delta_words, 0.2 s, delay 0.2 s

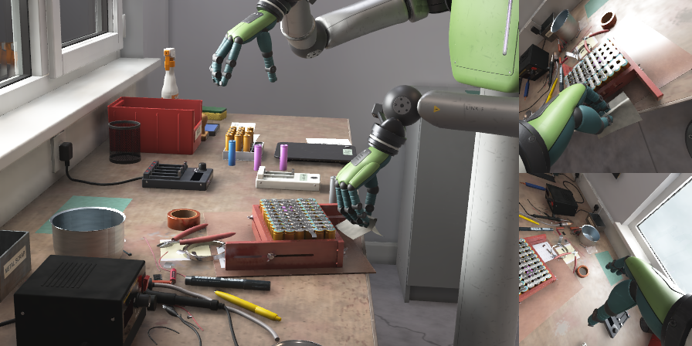R -17 243 1553, 0 100 0, -86 0 -51, 96, tips 15 -12 123, 21 106 124, 4 106 125, -13 107 122, -28 104 102. L 203 466 1360, 22 98 3, 97 -22 14, 0, tips 15 -39 124, 20 -52 125, 4 -51 125, -13 -48 122, -28 -49 110. Camera 529, 1 27 96, 100 -3 0

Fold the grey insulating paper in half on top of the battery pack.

R right 0 L left 7 up 1 near 2 tipnear 1 tipleft 1t501493498i500505498m500502499r500500500l500500500
